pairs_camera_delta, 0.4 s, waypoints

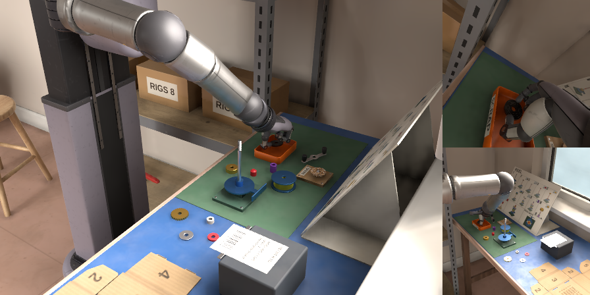R 143 -8 1254, 4 73 68, 86 -37 34, 18, tips 14 18 91, 14 59 92, 5 38 53, -8 36 47. Base. Camera 652, -1 -86 -51

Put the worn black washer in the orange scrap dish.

position x=+0 y=+11 z=+7 rotation rx=+0.0 ry=+0.1 rz=+0.0 grip=+2 thumb thumb_x=+0 thumb_y=-2 thumb_z=+0 index index_x=+0 index_y=+2 index_z=+0 ring ring_x=+0 ring_y=+0 ring_z=+0
